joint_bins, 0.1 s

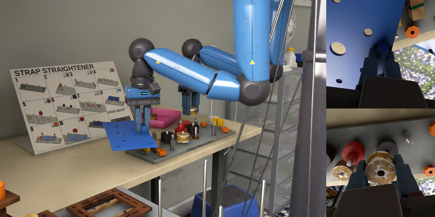R joints -41 -6 118 0 -111 53, 312 -11 93, 0 1 -100, -21 -98 -1, 43. L joints 17 -12 126 0 -113 -64, 335 292 105, 0 0 -100, -73 -68 0, 13. Torso joints 686. Base. Camera -185 1143 404, 46 -86 -24, -88 -47 0

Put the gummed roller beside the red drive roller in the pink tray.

142 131 125 128 128 110 89 128 128 128 128 128 128 1 128 128 128 128
